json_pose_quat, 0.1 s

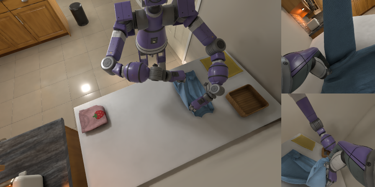R 435 100 1075, -1 34 -94, -2 94 34, 0, tips 18 41 123, 16 57 125, 7 45 63, -11 43 56. L 549 192 851, 5 -12 -99, -35 93 -13, 0, tips 16 -41 123, 17 -56 124, 7 -45 63, -10 -43 56. Base. Camera 888 -149 1833, -47 -2 -88, 13 99 -9
{"right": {"position": [0.435, 0.100, 1.075], "rotation": [0.005, 0.012, -0.985, -0.174], "gripper": 0.000, "thumb": [0.018, 0.041, 0.123], "index": [0.016, 0.057, 0.125], "middle": [0.007, 0.045, 0.063], "ring": [-0.011, 0.043, 0.056]}, "left": {"position": [0.549, 0.192, 0.851], "rotation": [0.013, -0.178, 0.982, -0.063], "gripper": 0.000, "thumb": [0.016, -0.041, 0.123], "index": [0.017, -0.056, 0.124], "middle": [0.007, -0.045, 0.063], "ring": [-0.010, -0.043, 0.056]}, "base": [0.000, 0.000, 0.000]}

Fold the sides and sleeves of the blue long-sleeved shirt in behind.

{"right": {"position": [0.429, 0.115, 1.081], "rotation": [0.009, 0.020, -0.982, -0.189], "thumb": [0.020, 0.072, 0.106], "index": [0.022, 0.025, 0.106], "middle": [0.006, 0.045, 0.063]}, "left": {"position": [0.548, 0.197, 0.851], "rotation": [0.015, -0.176, 0.982, -0.071], "thumb": [0.020, -0.072, 0.106], "index": [0.022, -0.024, 0.106]}}
